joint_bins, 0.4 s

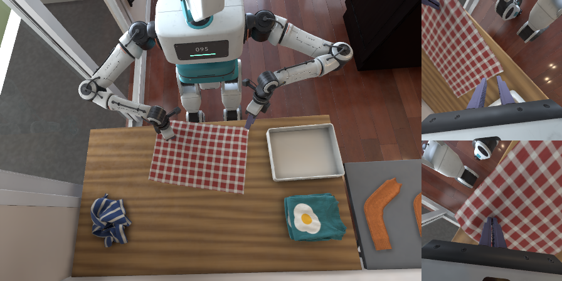R joints 66 52 -81 123 72 -89 -45, 363 -198 813, 1 0 -100, 90 43 1, 4. L joints 73 66 -74 141 75 -81 -53, 358 188 908, 25 -19 -95, -76 57 -31, 30. Torso joints 339. Base. Camera 744 64 1899, -30 -6 -95, 3 100 -7

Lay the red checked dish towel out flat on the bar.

127 136 129 148 128 124 140 14 128 128 128 128 128 128 128 60 128 128 128 128
